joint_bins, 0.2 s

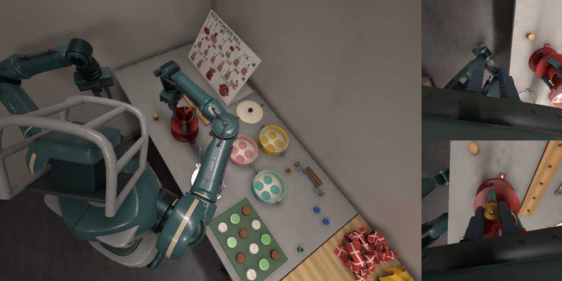R joints 98 -4 -95 67 -80 88 163, 470 93 190, 0 0 -100, 100 -3 0, 26. L joints 119 72 -86 128 117 -108 -74, 301 281 312, 0 0 -100, 71 -70 0, 25. Torso joints 385. Base. Camera 9 -249 1020, 42 13 -90, 46 -88 9

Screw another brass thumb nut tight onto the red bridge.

127 128 130 129 126 129 87 96 128 128 128 128 128 128 128 58 128 128 128 128
